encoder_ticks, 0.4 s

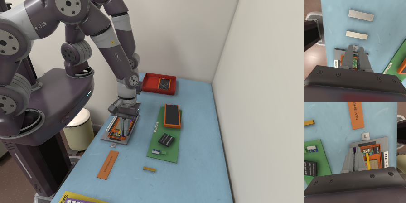R joints -33 21 28 105 -20 36 -35, 351 -53 55, -2 -25 -97, -100 8 0, 6. L joints -7 12 30 122 7 16 -94, 331 151 51, 0 -3 -100, 100 -8 0, 16. Torso joints 653. Base. Camera 494 -506 540, -7 82 -57, 99 13 7
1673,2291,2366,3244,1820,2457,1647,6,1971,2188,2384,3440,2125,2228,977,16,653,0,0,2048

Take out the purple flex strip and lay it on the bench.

1840,2279,2378,3264,1746,2413,1552,0,1823,2172,2416,3392,2366,2255,898,16,653,0,0,2048
